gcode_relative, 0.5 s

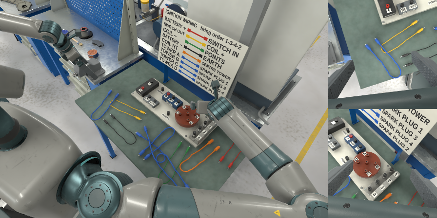R 604 -312 318, 62 28 -73, 43 -90 2, 128. L 525 307 311, 32 -16 -93, -43 -90 0, 128. Base. Camera 31 -410 1005, 53 30 -80, 49 -87 1

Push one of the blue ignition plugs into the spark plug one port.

T1 G91 G1 X-64.4 Y-16.0 Z-65.2 A-18.3 B15.4 C2.8 S128.0
T2 G91 G1 X20.3 Y-94.1 Z-82.2 A-4.9 B-7.9 C-5.4 S128.0
